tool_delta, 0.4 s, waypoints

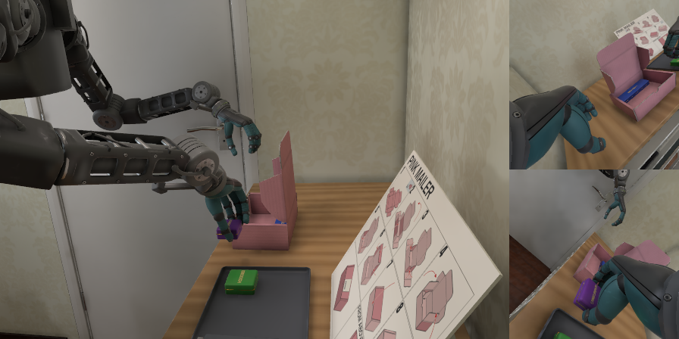R -75 363 806, 22 97 5, 18 -9 98, 46, tips 14 14 124, 21 74 125, 4 75 125, -12 68 121. L -58 301 1232, 10 98 -19, -89 18 42, 44, tips 15 -17 124, 21 -76 125, 4 -76 125, -12 -77 122. Base. Camera 1283, -2 28 96, 100 7 0

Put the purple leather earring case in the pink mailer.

R499596511500500501485t501513498i500493499m500496499r500500500 L500500500500500500501t500500500i500501500m500500500r500500500 B500500500
